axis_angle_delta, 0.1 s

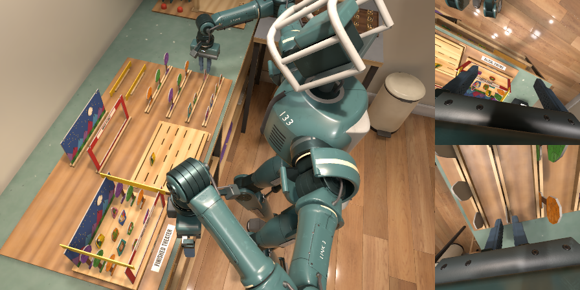R 345 -469 85, 0 0 -100, 97 -25 0, 19. L 350 327 328, 0 0 -100, 0 100 0, 110. Base. Camera 314 617 1046, -2 -58 -81, -100 -1 4

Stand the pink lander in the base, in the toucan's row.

right position: 0.0 0.0 -1.3; rotation: 0.51 -0.84 0.17 0.1
left position: 0.0 0.0 0.0
base: 0.0 0.0 0.0
